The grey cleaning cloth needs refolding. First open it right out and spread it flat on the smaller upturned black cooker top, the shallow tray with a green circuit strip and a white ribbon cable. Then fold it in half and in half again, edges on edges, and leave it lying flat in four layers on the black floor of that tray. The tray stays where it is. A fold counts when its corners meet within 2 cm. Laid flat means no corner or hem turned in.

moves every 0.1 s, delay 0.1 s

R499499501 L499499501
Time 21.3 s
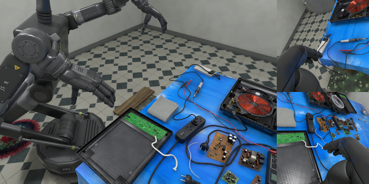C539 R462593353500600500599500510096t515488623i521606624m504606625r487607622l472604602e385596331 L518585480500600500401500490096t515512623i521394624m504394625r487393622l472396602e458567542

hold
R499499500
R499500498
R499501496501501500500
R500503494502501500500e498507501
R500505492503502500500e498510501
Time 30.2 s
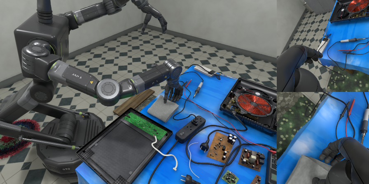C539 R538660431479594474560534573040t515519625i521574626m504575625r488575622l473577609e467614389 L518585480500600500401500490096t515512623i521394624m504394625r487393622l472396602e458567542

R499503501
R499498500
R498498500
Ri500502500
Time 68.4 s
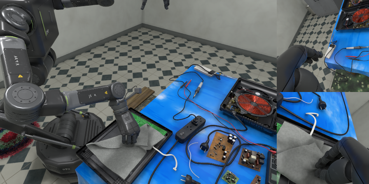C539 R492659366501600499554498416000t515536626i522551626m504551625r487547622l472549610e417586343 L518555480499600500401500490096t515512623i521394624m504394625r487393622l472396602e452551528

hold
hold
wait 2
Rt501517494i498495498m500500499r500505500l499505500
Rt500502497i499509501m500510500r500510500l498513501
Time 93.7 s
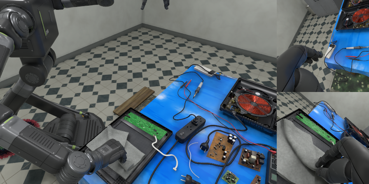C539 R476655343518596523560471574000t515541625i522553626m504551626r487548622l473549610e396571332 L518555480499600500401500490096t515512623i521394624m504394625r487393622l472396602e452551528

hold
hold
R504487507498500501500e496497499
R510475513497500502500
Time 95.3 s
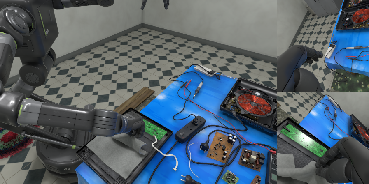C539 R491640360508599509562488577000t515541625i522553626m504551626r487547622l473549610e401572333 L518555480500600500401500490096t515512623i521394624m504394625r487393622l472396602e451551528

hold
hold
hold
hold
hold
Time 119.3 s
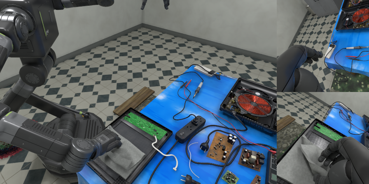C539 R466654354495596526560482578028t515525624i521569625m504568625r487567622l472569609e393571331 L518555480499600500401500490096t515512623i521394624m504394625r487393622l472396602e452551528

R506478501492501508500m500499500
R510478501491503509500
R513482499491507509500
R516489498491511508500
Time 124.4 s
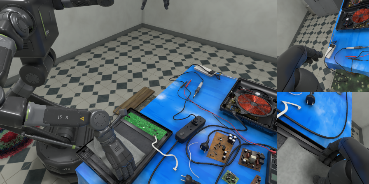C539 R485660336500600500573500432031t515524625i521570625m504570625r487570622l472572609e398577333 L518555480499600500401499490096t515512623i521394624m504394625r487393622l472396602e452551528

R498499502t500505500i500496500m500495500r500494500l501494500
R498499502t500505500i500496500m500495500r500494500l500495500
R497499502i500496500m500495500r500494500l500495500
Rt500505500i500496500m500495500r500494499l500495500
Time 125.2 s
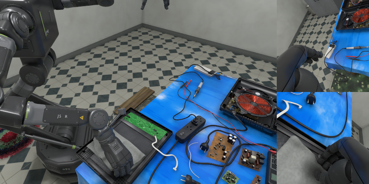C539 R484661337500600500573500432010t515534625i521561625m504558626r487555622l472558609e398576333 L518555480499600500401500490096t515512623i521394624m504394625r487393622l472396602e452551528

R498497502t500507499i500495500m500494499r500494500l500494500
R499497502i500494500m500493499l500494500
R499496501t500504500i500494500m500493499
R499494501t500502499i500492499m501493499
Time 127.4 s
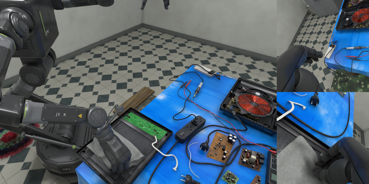C539 R483660339500600500576501434000t516537626i522554626m504551627r487548622l472548610e397575333 L518555480499600500401500490096t515512623i521394624m504394625r487393622l472396602e452551528

hold
R500500500t501522492i498489496m500492496l500501500
R501500500499500499500t500512495i499497498m500500497r499507501l499508501
R502500499t499496498i500510500m500512499r499520502l497518501
R502500499t499487499i500515500m500517499r500519500l500520500
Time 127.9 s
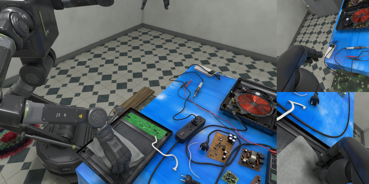C539 R483660339500600500575500434002t516537625i521555626m504553626r487551622l471553610e397575333 L518555480499600500401500490096t515512623i521394624m504394625r487393622l472396602e452551528

R502499498500500500500t499484499i500517499m500515499
R502499499t500485500i500510499m500511499r501507498l501508499
R502498499t500490499i500503499m500504499l501504499
Rt500494500m500501500
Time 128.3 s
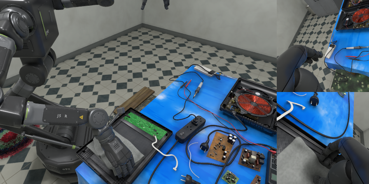C539 R484661338500600500576500434034t515522624i521571625m504570625r487569622l471571610e397576333 L518555480499600500401499490096t515512623i521394624m504394625r487393622l472396602e452551528

R501498499
R501499499t500504500m500501500r500497500l501497500
R502498499t501513499i500497500m500499500
R501497499t501519497i499494499m500498499r500497500
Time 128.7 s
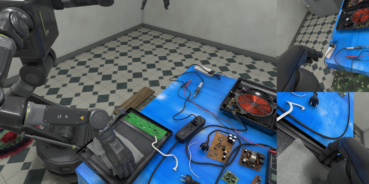C539 R485661337500600500575500434035t515520624i521571625m504571625r487569621l472571609e398577333 L518555480499600500401500490096t515512623i521394624m504394625r487393622l472396602e452551528

R501495499t500499500i500501500m500501500r500502500l500502500
R500493500t500500501i500498500m500498500r500497500l500497500
R499489501t500502500i500496500m500497500r500496500l500496500
R499486502t500496501i500502500m500500501r500503500l500503500
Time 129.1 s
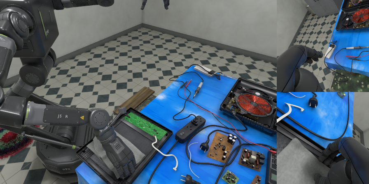C539 R486659337500600500575500434026t515527624i521568625m504569625r487567621l473569609e398576333 L518555480499600500401499490096t515512623i521394624m504394625r487393622l472396602e452551528

R501483506
R505483511
R507486515
R508491515
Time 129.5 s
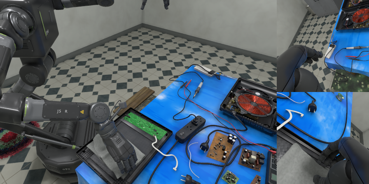C539 R487654339500600500575500434031t515524624i521570625m504570626r487571621l472573609e398574333 L518555480499600500401500490096t515512623i521394624m504394625r487393622l472396602e452551528

R505495511
R502497506
hold
hold
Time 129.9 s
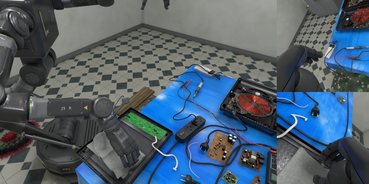C539 R489652343500600500575500434032t515524624i521571625m504570626r487571621l472573609e399576333 L518555480499600500401499490096t515512623i521394624m504394625r487393622l472396602e452551528

hold
R483491511499505496500
R466484522497511493500
R454480531496514490500
R453482531496515490500
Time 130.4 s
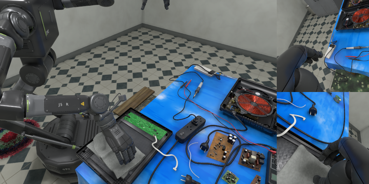C539 R484650346504600498571496430032t515524624i521571625m504570626r487571621l472573609e397572332 L518555480499600500401499490096t515512623i521394624m504394625r487393622l472396602e452551528

R456487530496515491500
R461493527495516492500
R465499525494516492500
R466502524494516492500
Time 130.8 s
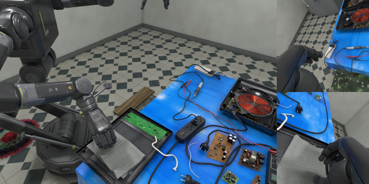C539 R468645356516598490555483418032t515524624i521571625m504570626r487571621l472573609e395570331 L518555480499600500401499490096t515512623i521394624m504394625r487393622l472396602e452551528

R467503523494516492500
R469503522494516492500
R479503515495511495500
R490501508
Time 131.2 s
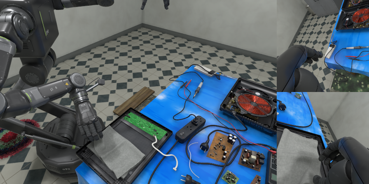C539 R456645364523595479535472411032t515524624i521571625m504570626r487571621l472573609e394584335 L518555480499600500401499490096t515512623i521394624m504394625r487393622l472396602e452551528

R498500502499502500500e503501501
Re503498500
hold
hold
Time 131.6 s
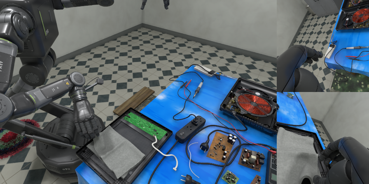C539 R454646366524594476530469410032t515524624i521571625m504570626r487571621l472573609e395588337 L518555480500600500401500490096t515512623i521394624m504394625r487393622l472396602e452551528

hold
R500504503
R501509504
R501513505500499500500
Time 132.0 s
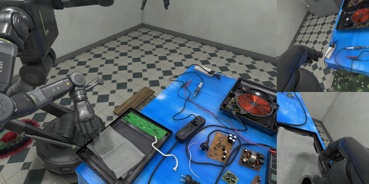C539 R454647366523594476530469410032t515524624i521571625m504570626r487571621l472573609e395589337 L518555480500600500401500490096t515512623i521394624m504394625r487393622l472396602e452551528

R501512504
R500510503
R500508501
R500507500
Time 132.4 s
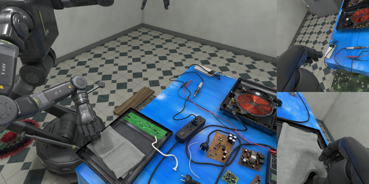C539 R455652367523594476531469410032t515524624i521571625m504570626r487571621l472573609e395593339 L518555480499600500401500490096t515512623i521394624m504394625r487393622l472396602e452551528

R500508500
R499508500
R499507500
R499504501
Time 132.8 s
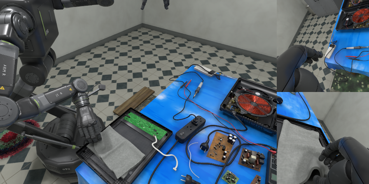C539 R455655367523594476531469410032t515524624i521571625m504570626r487571621l472573609e394594340 L518555480499600500401500490096t515512623i521394624m504394625r487393622l472396602e452551528

hold
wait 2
R499499500500501500500t500505500i500496500m500494499r500495500l500495500
R499499499
Rm500495500r500495500l500495500
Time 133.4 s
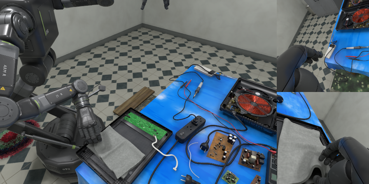C539 R455656367523594476530470410030t515524624i521570625m504569625r487570621l472572609e394595340 L518555480499600500401500490096t515512623i521394624m504394625r487393622l472396602e452551528

Rt500504500i500496500m500496500r500495500l500495500
R499498499t500504500m500496500r500495500l500495500
Ri500496500m500495500r500495500l500495500
R499498499t500504500i500496500m500495500r500495500l500495500
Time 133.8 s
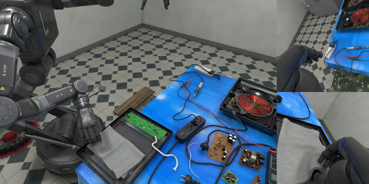C539 R455656367523594476530470409018t515530624i521565625m504562625r487563622l472565609e394595340 L518555480499600500401500490096t515512623i521394624m504394625r487393622l472396602e452551528

R499498500t500504500i500496500m500495500r500495500l500495500
R499498499t500504500i500496500m500495500r500495500l500495500
R499497499t500504500i500496500m500495500r500495500l500495500
Rt500504500i500496500m500495500r500495500l500495500
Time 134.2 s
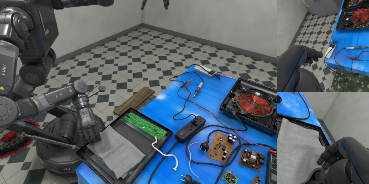C539 R455656366523594476530470410008t515535624i521560625m504556625r487557622l472559609e394594339 L518555480499600500401500490096t515512623i521394624m504394625r487393622l472396602e452551528

R499497500t500504500i500496500m500495500r500495500l500495500
Rt500504500i500496500m500495500r500495500l501494500
Rt500505500i500495500m500494500r500495500l501495500
Rt500506500i500495500r500496500
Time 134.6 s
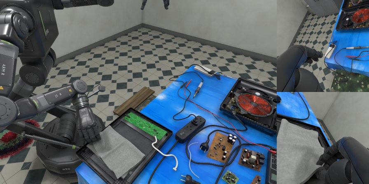C539 R455655366523594476530470410000t515538625i521556625m504551626r487551622l472552609e394593339 L518555480499600500401500490096t515512623i521394624m504394625r487393622l472396602e452551528

Rt500508500i500494500
Rt499503499i500493499
R499498500499497502500t500508497i500495498
R498496500497490505500t500517495i499490497m501494497
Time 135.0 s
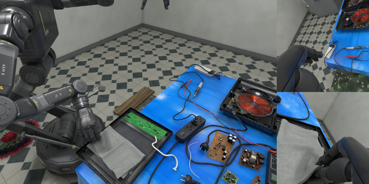C539 R455655366523594476530470409000t516538627i522554627m503550627r487547622l473549609e394593339 L518555480499600500401500490096t515512623i521394624m504394625r487393622l472396602e452551528

R497495499496484508500t501525492i498489496m501494496
R496495499496482509500t501528491i498488495m501493496
R496497499496482509500
R496498500496482508500
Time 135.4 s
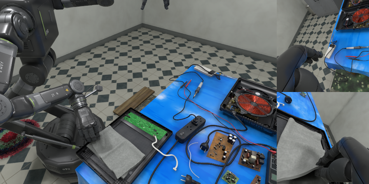C539 R454654365519595476547469417000t516539626i521553626m504549627r487547622l473549609e393587336 L518555480499600500401500490096t515512623i521394624m504394625r487393622l472396602e452551528

R496500500496481508500
R496501500496481507500
R496501501497484506500
R497499501498491503500
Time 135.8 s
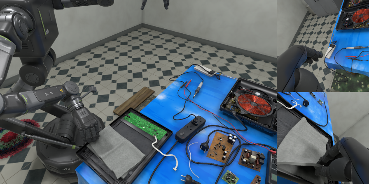C539 R452655365515596475568471433000t516540626i521554627m504550627r487547622l473549609e393580333 L518555480499600500401500490096t515512623i521394624m504394625r487393622l472396602e452551528

hold
hold
hold
R499500500501500501500t501521493i500488496m501495497r500502500l499502500
R499500501503500502500t500505497i500500499m500507499r500507500l498509501
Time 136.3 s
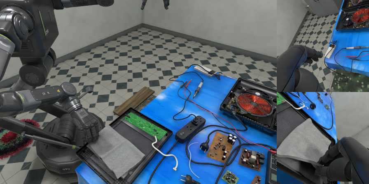C539 R452655365514596474574472439000t516540626i521554627m504550627r487547622l473549609e392577332 L518555480499600500401500490096t515512623i521394624m504394625r487393622l472396602e452551528

R499500501505501502500t499487498i500513499m500515499r499520502l498520501
R499499501505501502500t499483499i499517499m500520499r499522501l500521500
R498498501505500501500t499479499i500517499m500517500r501514499l501514499
R498497502505499501500t499489499i500509499m500510499r501508498l501507499
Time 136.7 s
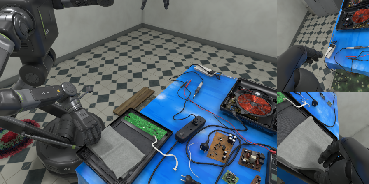C539 R451655365512597480574478437024t515528625i521567626m504566626r486567623l471569610e393575332 L518555480499600500401500490096t515512623i521394624m504394625r487393622l472396602e452551528

R498496502505499502500m500503499r501504499l501504499
R498495503505499502500
R501491503507499504500
R504487503509498506500i500499500r500501500
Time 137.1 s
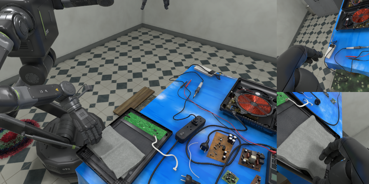C539 R451654366510599486576484437037t515521624i521573625m504572625r488572621l472575609e393570331 L518555480499600500401500490096t515512623i521394624m504394625r487393622l472396602e452551528

R511488502511499508500
R515494503512499510500
R521502503511500512500
R523507503510500512500
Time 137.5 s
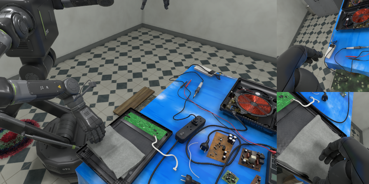C539 R455652367499600501577501437036t515521624i521572625m504572625r488573621l472575609e393562330 L518555480500600500401500490096t515512623i521394624m504394625r487393622l472396602e452551528

R517506503507500508500
hold
hold
hold
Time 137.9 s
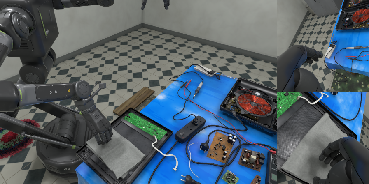C539 R460654368489599508577514437036t515521624i521572625m504572625r488573621l472575609e395566331 L518555480499600500401499490096t515512623i521394624m504394625r487393622l472396602e452551528

R499499501500500500500
hold
R500502501500500499500
R500506500499500497500
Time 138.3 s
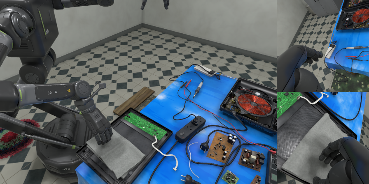C539 R460654368489599509577514437036t515521624i521572625m504572625r488573621l472575609e395566331 L518555480499600500401500490096t515512623i521394624m504394625r487393622l472396602e452551528

R500510501498500497500
R500511501498500497500
R500509501498500498500
R499506500
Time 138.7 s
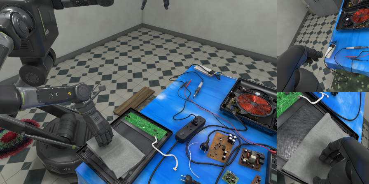C539 R460658368493600507577510437036t515521624i521572625m504572625r488573621l472575609e395570331 L518555480499600500401500490096t515512623i521394624m504394625r487393622l472396602e452551528

R499504500
R499504500
R499503501
Rt501502500r500495500l500496500
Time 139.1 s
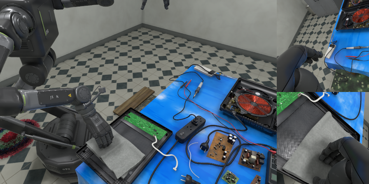C539 R460660368493600506577509437036t515521624i521572625m504572625r488573621l472575609e395572332 L518555480499600500401500490096t515512623i521394624m504394625r487393622l472396602e451551528

Rt501507500i500497500m500499500l500495500
Rt501509499i500496500m500498500
Rm500497500r500497500l500497500
Rt500503500r500497500l500497500
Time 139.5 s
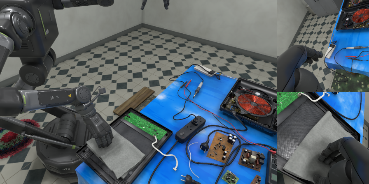C539 R460660368493600506577509437028t516527623i521569625m504571625r488568621l472570609e395572332 L518555480499600500401500490096t515512623i521394624m504394625r487393622l472396602e452551528

Rt500504500i500496500m500497500r500497500l500497500
Rt501510498i500493499m500496499r500497500l500497500
Rt501513497i500492498m500494499r500497500l500497500
R499498501t501511497i500492498m500494499r500497500l500496500
